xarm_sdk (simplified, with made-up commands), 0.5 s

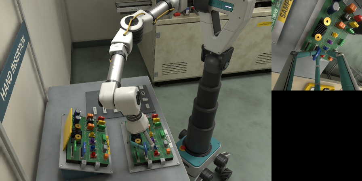R 582 79 72, -21 9 -97, -82 52 23, 1, tips 0 -6 198, 4 7 195, -4 7 195. Base. Camera 1062 547 892, -53 -58 -61, -74 68 -1
arm.set_servo_cartesian([582.3, 78.7, 72.3, 166.7, -1.9, -121.8])
arm.set_gripper_position(7)
arm.move_thumb(0.0, -5.8, 197.5)
arm.move_index(4.0, 6.6, 195.3)
arm.move_middle(-4.1, 6.6, 194.9)
base.move(0.0, 0.0, 0.0)

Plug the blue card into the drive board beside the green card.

arm.set_servo_cartesian([581.7, 79.0, 76.1, 166.6, -1.9, -121.7])
arm.set_gripper_position(100)
arm.move_thumb(0.0, 17.3, 187.7)
arm.move_index(-12.0, -12.2, 185.3)
arm.move_middle(11.9, -12.1, 185.0)
base.move(-0.2, 0.0, 0.0)
